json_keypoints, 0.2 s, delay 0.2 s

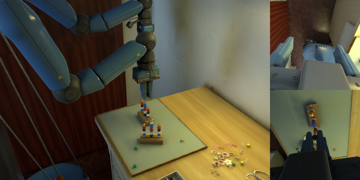R 497 -146 142, 0 0 -100, 100 5 0, 12. L 645 204 196, 0 0 -100, 0 -100 0, 94. Base. Camera 141 -957 695, 30 80 -51, 93 -37 -3
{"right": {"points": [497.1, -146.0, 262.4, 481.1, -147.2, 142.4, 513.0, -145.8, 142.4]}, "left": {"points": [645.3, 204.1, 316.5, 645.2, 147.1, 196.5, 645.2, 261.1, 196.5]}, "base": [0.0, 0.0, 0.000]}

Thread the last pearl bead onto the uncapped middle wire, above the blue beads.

{"right": {"points": [494.9, -137.9, 260.9, 480.7, -138.4, 140.9, 509.2, -137.2, 140.9]}, "left": {"points": [645.3, 203.8, 316.5, 645.2, 146.8, 196.5, 645.2, 260.8, 196.5]}}
